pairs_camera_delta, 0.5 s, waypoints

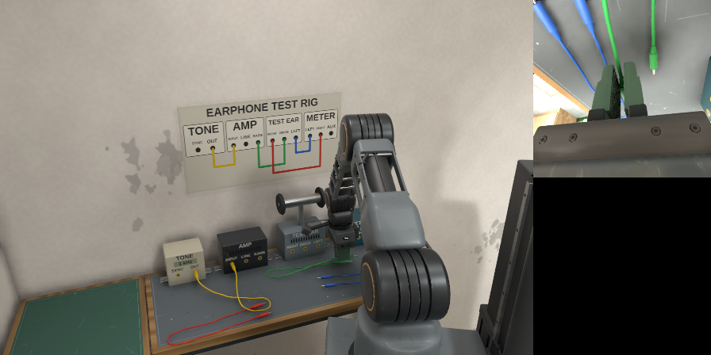R 224 230 1232, 11 91 39, -13 -38 92, 8. Base. Camera 1526, -3 -92 -38

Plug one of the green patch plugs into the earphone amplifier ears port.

position x=-28 y=-11 z=-11 rotation rx=-0.3 ry=-8.2 rz=-3.5 grip=-8 | base forward=+0 left=+0 turn_left=+0.0
